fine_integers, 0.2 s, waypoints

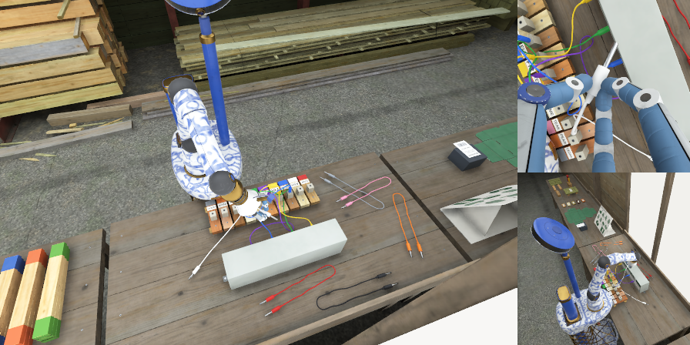R 497 176 271, 3 45 -89, 59 -73 -35, 5, tips 0 -22 146, 7 1 148, -3 1 145. Base. Camera 962 40 1092, -61 17 -77, 30 95 -3
49715,17614,27148,-25650,-8201,-2392,550,0,-2208,14610,712,109,14779,-260,141,14549,0,0,0

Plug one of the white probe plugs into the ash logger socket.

49018,22386,23797,-26941,-8101,-803,1690,0,-339,13718,-2069,-1168,12602,1925,-1145,12768,-5,-8,-1
